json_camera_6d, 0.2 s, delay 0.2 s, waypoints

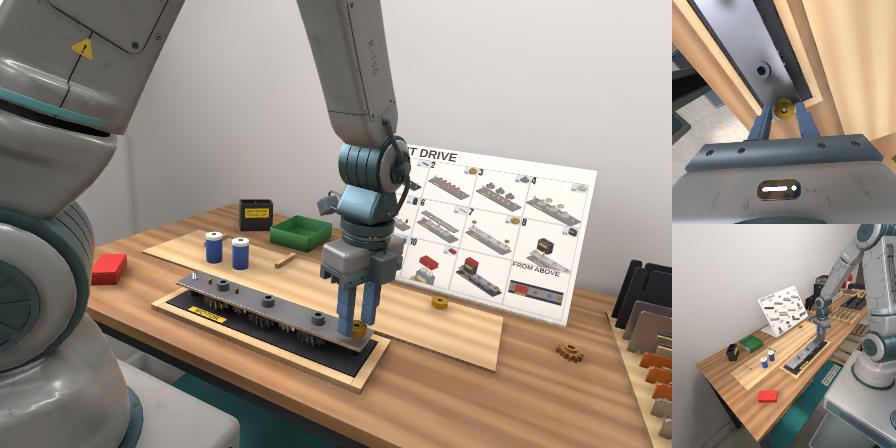R 29 135 558, -8 94 33, 74 -17 65, 35. Base. Camera 1220, 9 -94 -32
{"arm": {"position": [0.029, 0.135, 0.558], "rotation": [-0.669, -0.290, 0.684, 0.740, -0.166, 0.652], "gripper": 0.035}, "base": [0.000, 0.000, 0.000]}

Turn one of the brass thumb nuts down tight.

{"arm": {"position": [0.030, 0.135, 0.557], "rotation": [-0.988, -0.120, 0.100, 0.133, -0.309, 0.942], "gripper": 0.035}, "base": [0.000, 0.000, 0.000]}
